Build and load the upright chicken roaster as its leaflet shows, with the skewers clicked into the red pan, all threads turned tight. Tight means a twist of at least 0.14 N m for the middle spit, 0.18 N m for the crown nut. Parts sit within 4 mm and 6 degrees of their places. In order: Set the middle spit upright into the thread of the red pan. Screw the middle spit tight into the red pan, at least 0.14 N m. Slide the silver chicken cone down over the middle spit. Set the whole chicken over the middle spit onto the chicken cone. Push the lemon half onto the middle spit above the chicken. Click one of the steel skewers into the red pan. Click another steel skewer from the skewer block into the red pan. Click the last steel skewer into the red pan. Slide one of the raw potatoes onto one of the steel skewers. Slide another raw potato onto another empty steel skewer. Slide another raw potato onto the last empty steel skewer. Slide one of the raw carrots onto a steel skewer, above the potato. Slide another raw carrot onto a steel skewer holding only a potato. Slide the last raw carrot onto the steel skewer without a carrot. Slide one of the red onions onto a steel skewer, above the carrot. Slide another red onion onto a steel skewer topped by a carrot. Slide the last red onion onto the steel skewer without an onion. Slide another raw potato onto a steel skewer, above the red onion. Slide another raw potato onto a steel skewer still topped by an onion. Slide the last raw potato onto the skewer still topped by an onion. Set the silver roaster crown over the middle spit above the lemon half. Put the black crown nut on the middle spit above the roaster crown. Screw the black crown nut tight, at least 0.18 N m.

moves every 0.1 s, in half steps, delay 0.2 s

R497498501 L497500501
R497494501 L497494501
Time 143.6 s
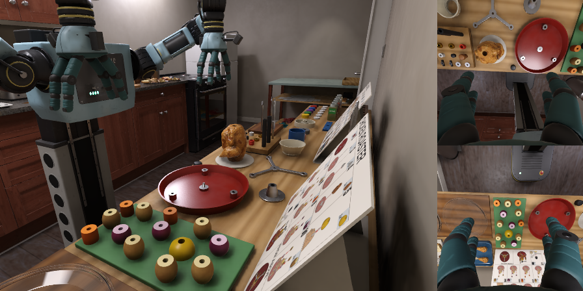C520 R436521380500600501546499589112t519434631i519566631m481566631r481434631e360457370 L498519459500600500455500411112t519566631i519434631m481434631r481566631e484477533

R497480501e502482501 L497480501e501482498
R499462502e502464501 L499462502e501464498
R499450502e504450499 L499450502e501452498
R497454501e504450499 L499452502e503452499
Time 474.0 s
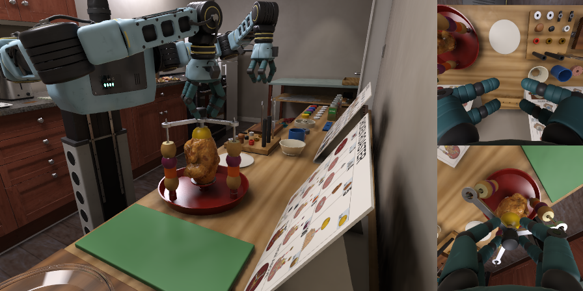C520 R490536415496599510406500465029t518478631i519523631m481521633r481479633e430499369 L538526472500600500549501587028t519522609i519478609m481478609r481522609e511494541

R475500498501618498500e473496474
R473500503501634498500e475492476
R474500508502640501500e479490482
R478500513502640501500
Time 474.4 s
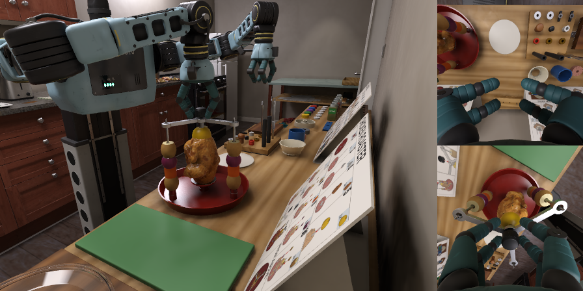C520 R487536415503599510404501527029t518478631i519523631m481521633r481479633e426498364 L538526472500600500549501587028t519522609i519478609m481478609r481522609e511493541

R481500517502640501500
R484500520500640500500
R488500521500642500500
R494500523501642498500e519480519
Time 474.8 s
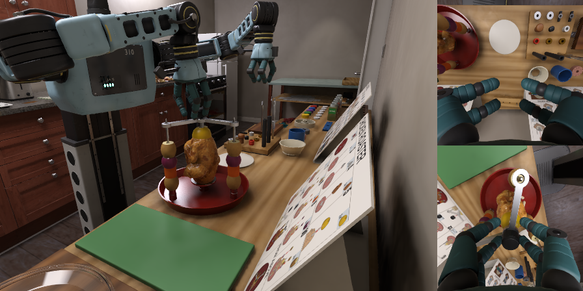C520 R484536417509599504454500589029t518478631i519523631m481522633r481480633e424496363 L538526472500600500549501587028t519522609i519478609m481478609r481522609e511494540

R500500523503642499500e523478525
R505500521503640499500e527478531
R510498520502640501500e528482533
R513498517500642500500e531482539
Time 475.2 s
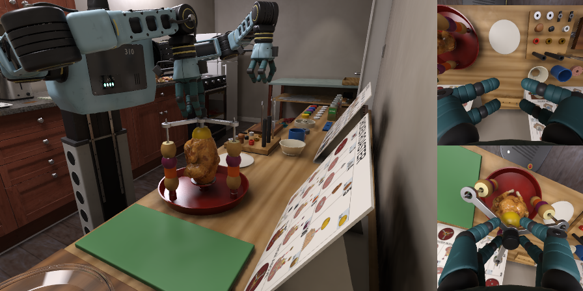C520 R484536422510599496535500593029t518478631i519523631m481522633r481480633e428493367 L538526473500600500549501587028t519522609i519478609m481478609r481522609e511494540

R516498514500642500500
R518500510501642498500
R520500505501640498500
R521500501501640498500e522490533
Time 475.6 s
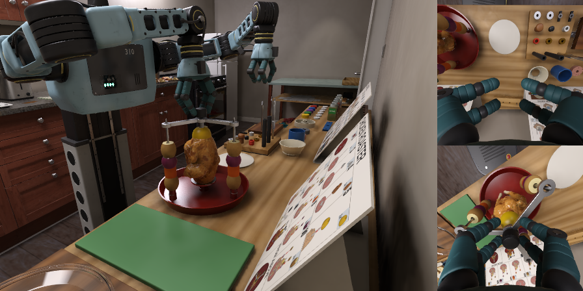C520 R486536424503599490593501536029t518478631i519523631m481522633r481480633e433490373 L538526473500600500549501587028t519522609i519478609m481478609r481522609e511494540

R521500495500640500500
R520498490499640497500
R518498485499640497500
R515500482501640498500
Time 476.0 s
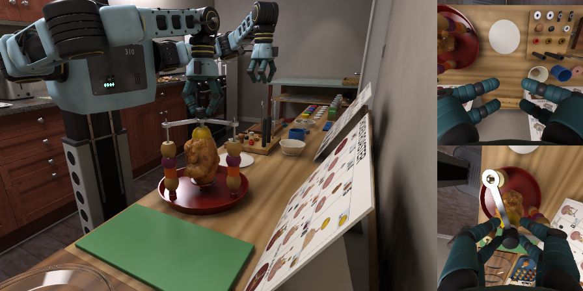C520 R490536424494599491590501456029t518478631i519523631m481521633r481479633e436489378 L538526473500600500549501587028t519522609i519478609m481478609r481522609e511494540

R512500479501640498500e500498500
R506500477501640498500e494494492
R502498475499640497500
R496500475500640500500
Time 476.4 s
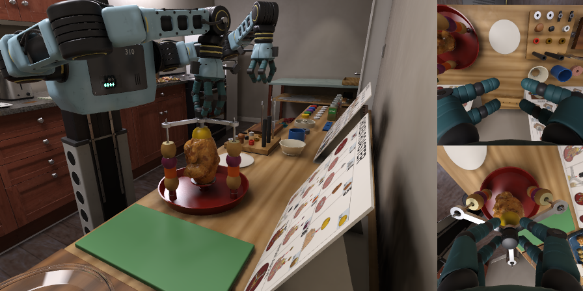C520 R493536421490599498527500404029t518478631i519523631m481520633r481478633e436489378 L538526472500600500549501587028t519522609i519478609m481478609r481522609e511494540

R492500474500638500500
R490500480500618500500e478496473
R491500484500592500500e480492478
R493500491500556500500
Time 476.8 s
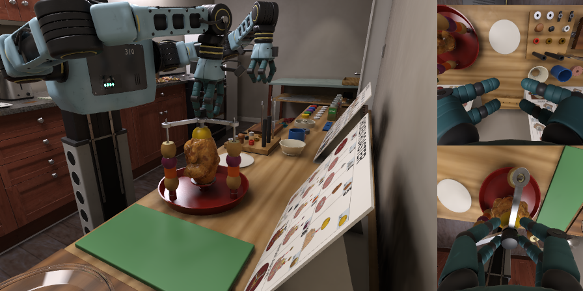C520 R492536417491599506450500413029t518478631i519523631m481520633r481478633e433489374 L538526472500600499549501587028t519522609i519478609m481478609r481522609e511494540

hold
hold
hold
hold
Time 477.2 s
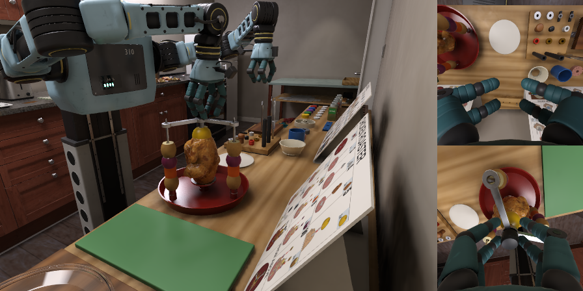C520 R492536417492599508430500428029t518478631i519523631m481520633r481478633e431488372 L538526472500600500549501587028t519522609i519478609m481478609r481522609e511494540

Rm500497499r500503499
R498498499498496499500m500499500r500499500
Rt500498500i500502500m500502500r500498500
R497498501499490497500t500495500i500505500m500504500r500496500
R495500507499468497500m500510499r500492499
R493498513498438495500t500498500i500502500m500506499r500495499
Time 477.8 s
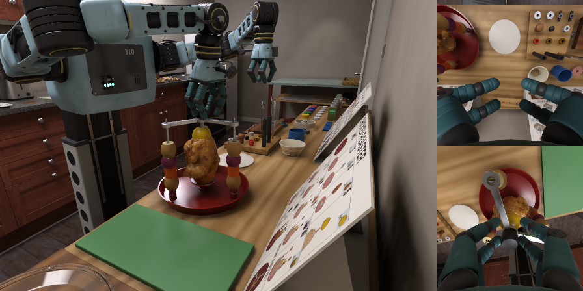C520 R492536416492599507432500427033t518476631i519525631m481522633r481476633e431488372 L538526472500600500549501587028t519522609i519478609m481478609r481522609e511494540

R490498518496404492500m500503499r500499499
R487498519496378492500m500499499r500502499
R484500515499364491500e502504501
R483500511501358492500e498504495
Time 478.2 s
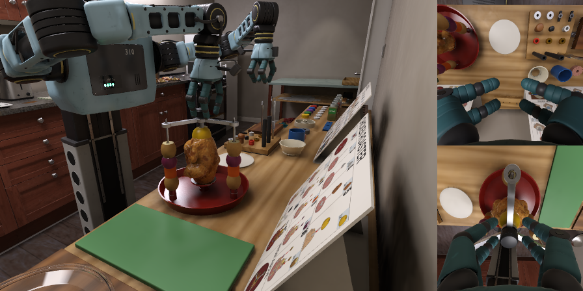C520 R491536419494600502473500404038t518473631i519527631m481528632r481472632e432488373 L538526472500600500549501587028t519522609i519478609m481478609r481522609e511494541

R482498502503356492500
R484498497503356492500
R487498495504356495500
R492498497501356498500
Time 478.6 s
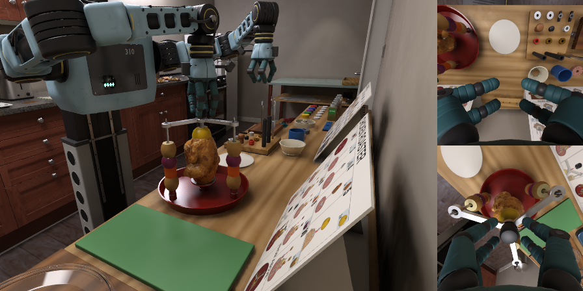C520 R489536420499600500555500416038t518473631i519527631m481527631r481473632e431490371 L538526472500600500549501587028t519522609i519478609m481478609r481522609e511493541

R496500501500356500500e504510501
R497500501500356500500
R497500501499356502500
R496498499499354502500
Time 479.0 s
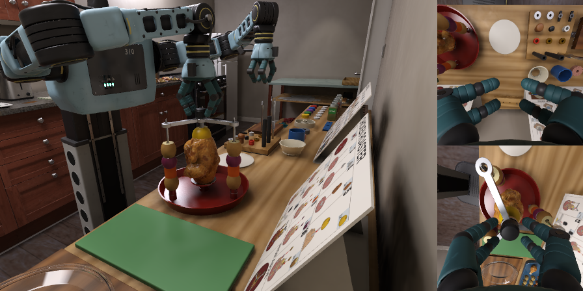C520 R488536420500600500599500487038t518473631i519527631m481527631r481473632e431492370 L538526472500600500549501587028t519522609i519478609m481478609r481522609e511494541

R496498499499354502500e500506500
R496498499500356500500
R498500499500356500500
R498500499500356500500
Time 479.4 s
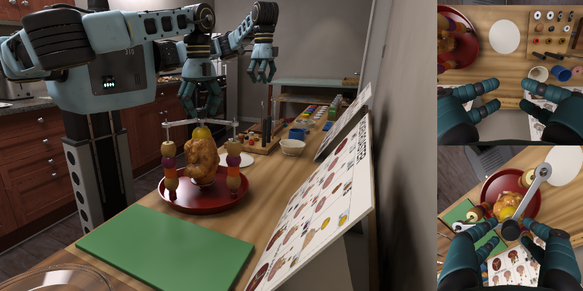C520 R488536420500600500575500566038t518473631i519527631m481527631r481473632e431493370 L538526472500600500549501587028t519522609i519478609m481478609r481522609e511494541

R498500499500356500500e502508501
R496500501500356500500
R496498501498356499500
R496498501498354499500
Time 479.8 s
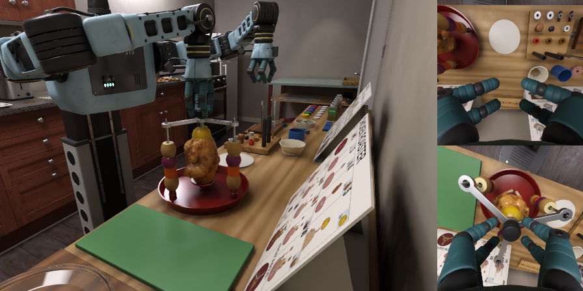C520 R488536420500600500499500600038t518473631i519527631m481527631r481473632e431495370 L538526472500600500549501587028t519522609i519478609m481478609r481522609e511493541

R496498499498354499500e500502500
R498500499500356500500
R498500499500356500500
R498500499500356500500
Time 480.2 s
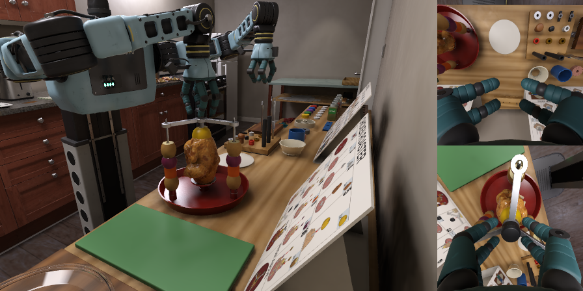C520 R488536420500600500423500564038t518473631i519527631m481527631r481473632e431496370 L538526472500600500549501587028t519522609i519478609m481478609r481522609e511494541

R496498501498356499500
R496498501498360499500e503500503
R496498501498380499500
R496500499500406500500
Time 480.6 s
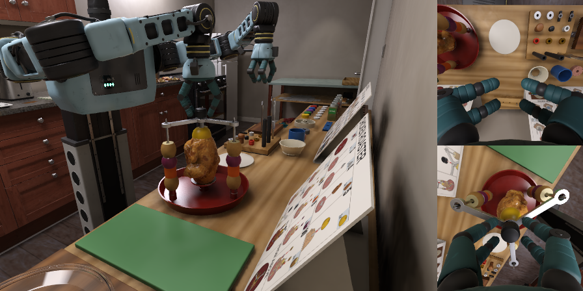C520 R488536420500600500401500485038t518473631i519527631m481527631r481473632e431497370 L538526472500600500549501587028t519522609i519478609m481478609r481522609e511494541

R496500499500442500500
hold
hold
hold
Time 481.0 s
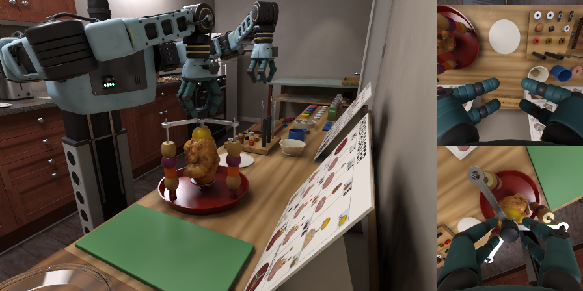C520 R488536420500600500416500445038t518473631i519527631m481527631r481473632e431497370 L538526472500600500549501587028t519522609i519478609m481478609r481522609e511494541

hold
Rt500505500i500495500m500494500r500506500
R497498501500502500500
R497498501500504500500t500505500i500495500m500494500r500506500
Rt500505500i500495500m500494500r500506500
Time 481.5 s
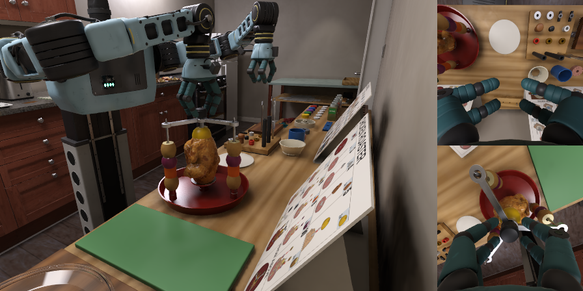C520 R488536420500600500417500445031t518477631i519524631m481523631r481477632e431497370 L538526472500600500549501587028t519522609i519478609m481478609r481522609e511494541

R496498499500504500500t500505500i500495500m500494500r500506500
Rt500506500i500495500m500494500r500506500
R496498499500504500500t500506500i500495500m500494500r500506500
Rt500506500i500495500m500494500r500506500
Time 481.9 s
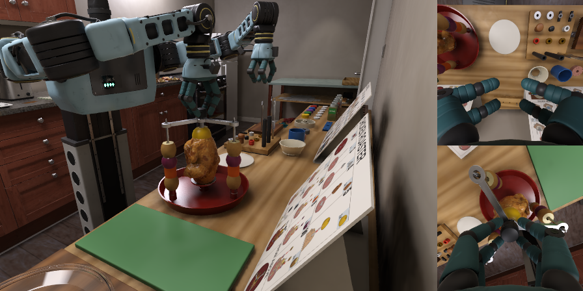C520 R488536420500600500415500447019t518483631i519518631m481516631r481483632e432497370 L538526472500600500549501587028t519522609i519478609m481478609r481522609e511494541

R498500499500504500500t500506500i500495500m500494500r500501499
Rt500506500i500495500m500499499
R496500499500504500500t500506499i500495500m500500499
R496500499500508500500t500506499i500495500
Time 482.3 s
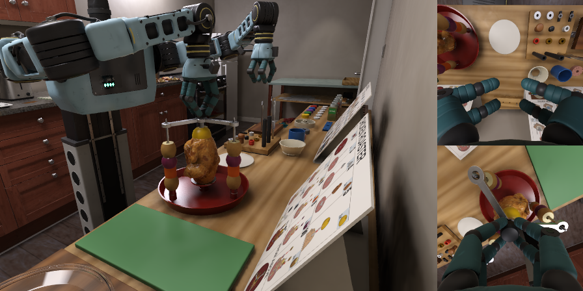C520 R488536420500600500414500448007t519490632i519513631m481513632r481485631e432497371 L538526473500600500549501587028t519522609i519478609m481478609r481522609e511494541

R496500499500530500500t500501499i500495500
R496498499500560500500i500495500
R496498499501594498500t500502499i500498499m500498499r500501500e500496500
R498498499501620498500t500509497i500490495m500489496r500510497
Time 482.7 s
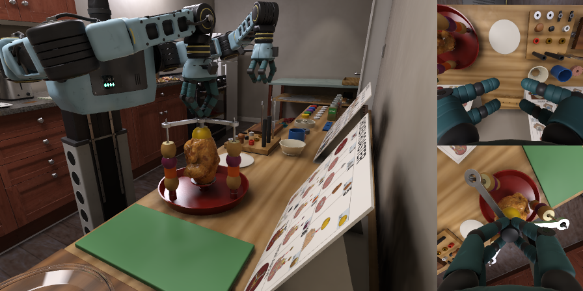C520 R488536420499600500407499462002t519491631i519508632m481514631r481485631e432497371 L538526472500600500549501587028t519522609i519478609m481478609r481522609e511494540

R498498499501634498500t500515493i500482490m500481491r500519492
R496498499500640500500t500517492i500477487m500476488r500523489e501488503
R496498499500642500500i500478487r500521489
R496498499500642500500
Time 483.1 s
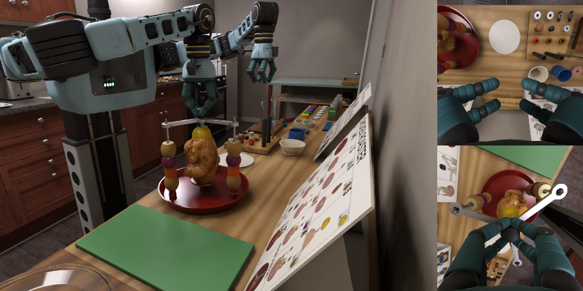C520 R488536420500600500406500535000t520496630i519506630m481509630r481490630e431497370 L538526472500600500549501587028t519522609i519478609m481478609r481522609e511494541

R498496499500642500500i500479488
R499496497500642500500
R499496497500642500500e501490503
R497496497501642498500r500519490
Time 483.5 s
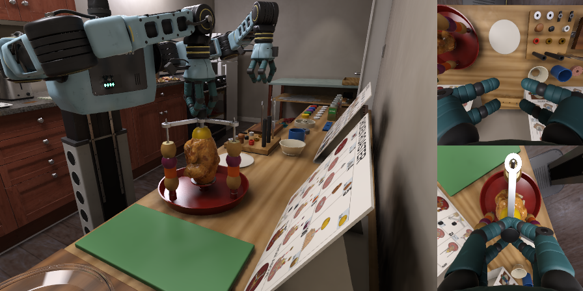C520 R488536420500600500463500593000t520498629i519505630m481509630r481491630e431496371 L538526472500600500549501587028t519522609i519478609m481478609r481522609e511494540

R497496497501642498500
R497496497501642498500e498490499
R499496497500642500500m500479489
R497496497501642498500
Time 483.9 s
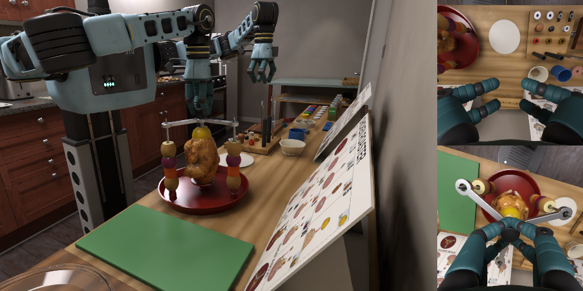C520 R488536420500600500545500589000t520498629i519505630m481509630r481491629e431495370 L538526473500600500549501587028t519522609i519478609m481478609r481522609e511493541

R497496497501642498500e496488499
R497496497501642498500
R497496497501642498500
R497496497501642498500
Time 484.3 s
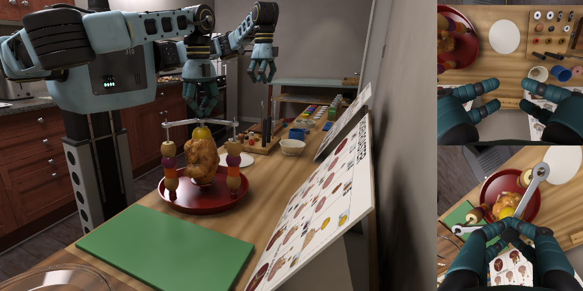C520 R488536420500600500596500527000t520498629i519505630m481508630r481491629e431493370 L538526473500600500549501587028t519522609i519478609m481478609r481522609e511493540

R495496496501642498500e499488502
R495496496501642498500
R495496496501644498500
R495496496501642498500e497484501
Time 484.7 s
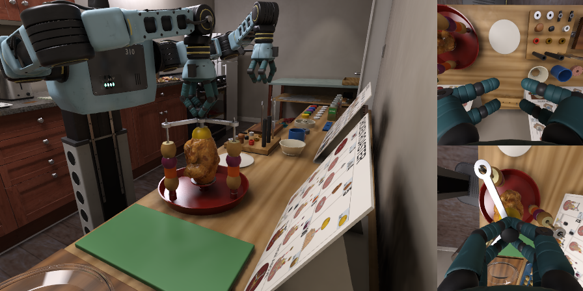C520 R488537420500600500584500446000t521498629i519505630m481508630r481491629e430491370 L538526472500600500549501587028t519522609i519478609m481478609r481522609e511494540

R494496498502642501500
R494496498502642501500t498512493
R496496499501642498500
R496496499501638498500e499482504
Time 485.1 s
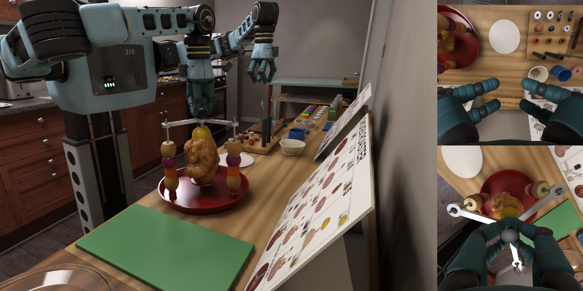C520 R488537420500600500516500401000t521498629i519505630m481508630r481491630e430489370 L538526472500600500549501587028t519522609i519478609m481478609r481522609e511494540

R496496499500616500500
R495498502500588500500e491440514
R496496501500556500500e486418522
R496496499500530500500t498510495i500482490m500483492r500516492
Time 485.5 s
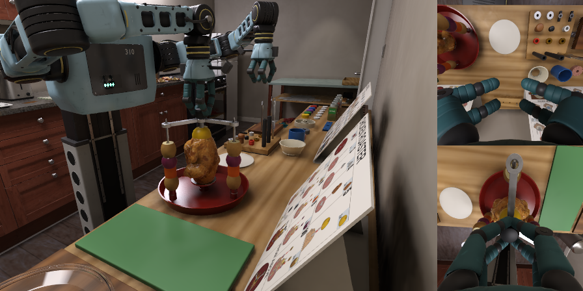C520 R488537420500600500447500415000t521498629i519505630m481508630r481491630e429485371 L538526472500600500549501587028t519522609i519478609m481478609r481522609e511494541

hold
Rm500483491
hold
hold
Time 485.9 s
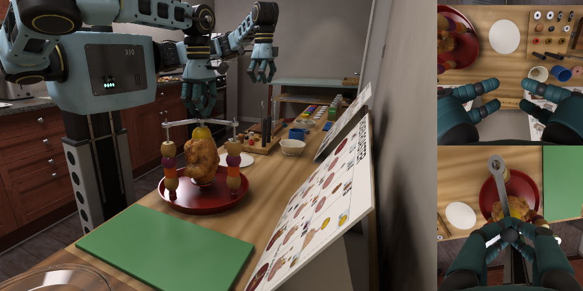C520 R488537420499600500437500423000t521498629i519505630m481508630r481490630e427477373 L538526472500600500549501587028t519522609i519478609m481478609r481522609e511494541

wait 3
R496494499
hold
hold
Rt499510495i500483490m500484491r500516492
R496496501499498497500t499502498i500492495m500492496r500509496
Rt499490501i500506499m500504500r500497500
R496496501500492500500t499483502i500514501m500511501r500491501
R496496499500470500500t499483502i500515501m500512501r500491501
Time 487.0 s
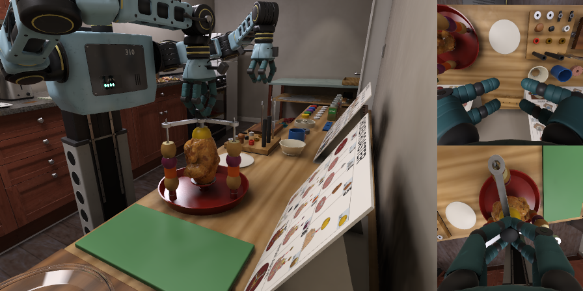C520 R488536420500600500437500422000t521495629i519506630m481509630r481489630e427477373 L538526472500600500549501587028t519522609i519478609m481478609r481522609e511494541

R498498499500440500500t498487501i500513501m500512501r500491501e504506499
R498500499500406500500t499496500i500506500m500505500r500496500
R498500499500380500500t499501500i500501500m500501500r500499500
R496500499500364500500
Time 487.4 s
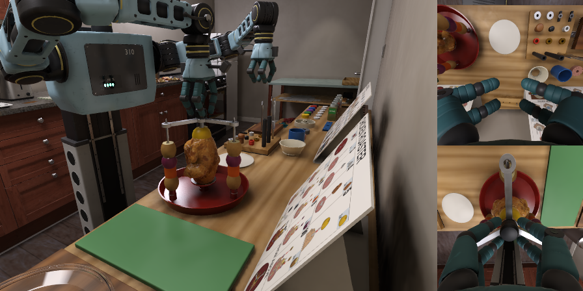C520 R488536420500600500463500407028t519478631i519521631m481521631r481479631e427478372 L538526472500600500549501587028t519522609i519478609m481478609r481522609e511493541

R496498499500358500500i500498500m500499500r500501500e506522496
R496498499498358499500m500499500
R496500501498358499500
R497500501500358500500e507520498
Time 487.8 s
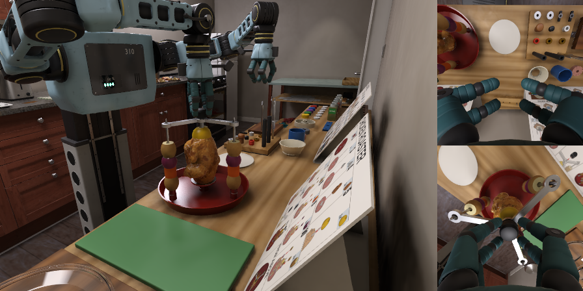C520 R488536420500600500542500409024t518480631i519520631m481520631r481480631e428482371 L538526472500600500549501587028t519522609i519478609m481478609r481522609e511494541

R496500501499358502500
R498498499499358502500
R496498499500356500500e504516499
R498500499500356500500
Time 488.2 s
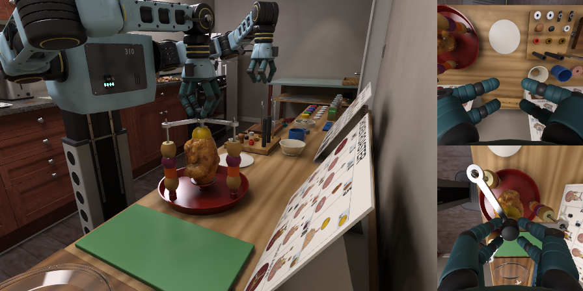C520 R488536420500600500596500471023t518480631i519520631m481520631r481480631e429485371 L538526472500600500549501587028t519522609i519478609m481478609r481522609e511493541

R496500499500358500500
R496500499498358499500
R496498501500358500500e506512502
R497498501498358499500
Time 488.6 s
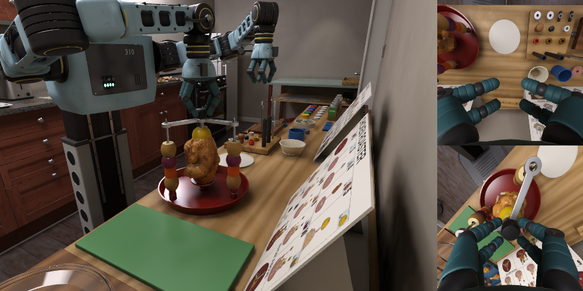C520 R488536420500600500585500553023t518480631i519520631m481520631r481480631e430488370 L538526472500600500549501587028t519522609i519478609m481478609r481522609e511494541

R497498501499358502500
R497500501499356502500
R498500499500356500500e504510501
R496500499500358500500
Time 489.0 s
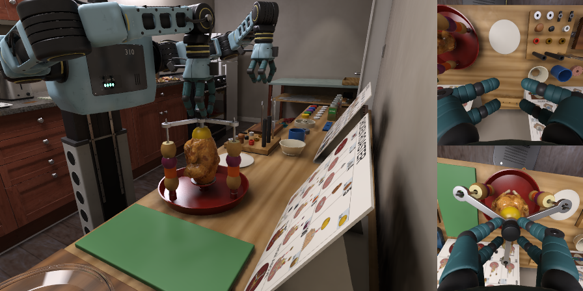C520 R488536420499600500517500599023t518480631i519520631m481520631r481480631e430490370 L538526472500600500549501587028t519522609i519478609m481478609r481522609e511494541

R496498499500358500500
R496498499498358499500
R498498499498358499500e502508501
R496500499498358499500
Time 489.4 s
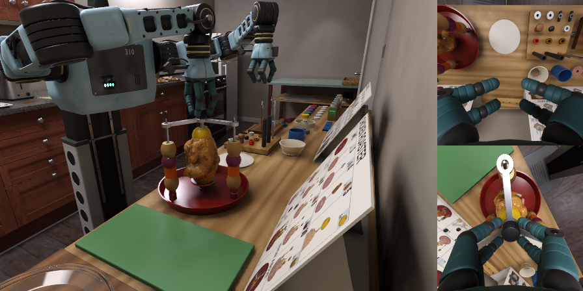C520 R488536420499600500437499578023t518480631i519520631m481520631r481480631e431492370 L538526472500600500549501587028t519522609i519478609m481478609r481522609e511494541

R496500501500356500500
R496500501500356500500e502508501
R498498499500360500500
R498498499500382500500
